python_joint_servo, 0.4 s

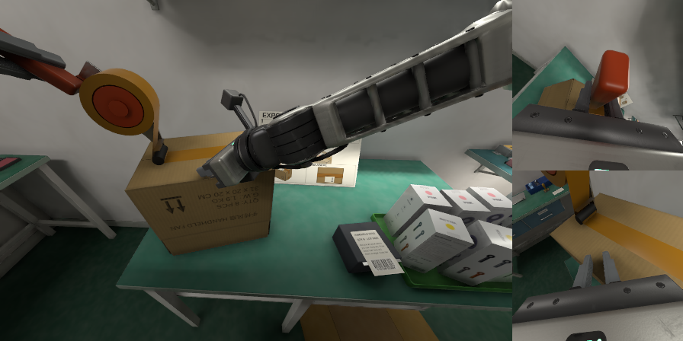R joints 124 20 -119 121 -136 23 81, 402 101 303, 39 73 -56, 88 -47 1, 20. L joints 149 88 -110 119 -85 65 67, 440 334 479, 83 -27 -50, 16 -74 66, 22. Torso joints 425. Base. Head 0 40. Camera 123 -1 528, 77 0 -64, 0 -100 0
right.servo_j([2.161, 0.346, -2.074, 2.116, -2.379, 0.397, 1.419])
right.gripper.move(0.020)
left.servo_j([2.603, 1.541, -1.915, 2.078, -1.491, 1.141, 1.171])
left.gripper.move(0.022)
torso.move(0.425)
base.move(0.000, 0.000, 0.000)
head.move(0.001, 0.700)

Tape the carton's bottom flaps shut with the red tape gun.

right.servo_j([2.159, 0.324, -2.094, 2.105, -2.363, 0.394, 1.413])
left.servo_j([2.585, 1.662, -1.877, 1.987, -1.409, 1.177, 0.979])
left.gripper.move(0.000)
